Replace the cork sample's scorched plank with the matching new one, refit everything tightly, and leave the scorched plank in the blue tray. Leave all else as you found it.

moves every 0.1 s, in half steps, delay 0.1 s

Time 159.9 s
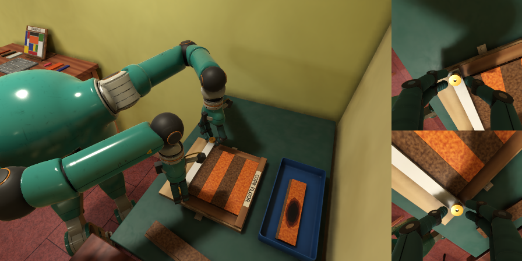C543 R480635336500600500528500404033t500475645i512525646m488524647e413582302 L508636387500600501559501419032t500525645i512476646m488476646e488588457

Rt500499500
R500492500t500492500i500507500m500508500 L500492500t500508500i500492500m500492500
R500476500500498500500t500486500i500513500m500513500 L500476500t500514500i500486500m500487500
R496452495500484493500m500512500 L502454506493486498500m500488500
R490430487497458480500 L505430516480458493500e459488532
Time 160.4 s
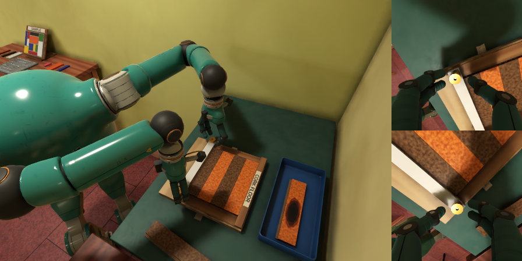C543 R480632336501600500530500405050t500465645i512533647m488533647e412579301 L508633387500600500560500420050t500534645i512467647m488467647e488588458

R486416478494438469500e460456425 L507416525469436489500e435488547
R480412475491426462500e451458419 L508412530461426489500e430508547
R482424476488430464500e453470430 L511424527462432494500
R488448484488448474500e463480452 L509446521470450498500
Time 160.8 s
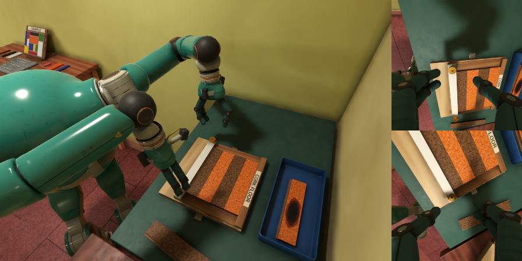C543 R478614331525597500568482429059t500461645i512537647m488538647e403571285 L510615392513597479589479459059t500539645i512462646m488462646e474588467

R495470491491470485500e478488474 L506470511480470500500
R499488496 L504488505491488502500
R500494500500498500500
hold
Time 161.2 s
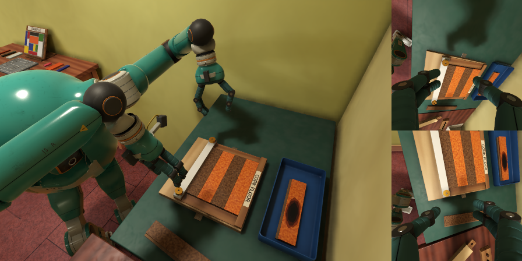C543 R477608329535594501578471444059t500461645i512537647m488538647e400569282 L511609394518594471595476480059t500539645i512462646m488462646e471590468

R500502500500500500500
hold
hold
hold
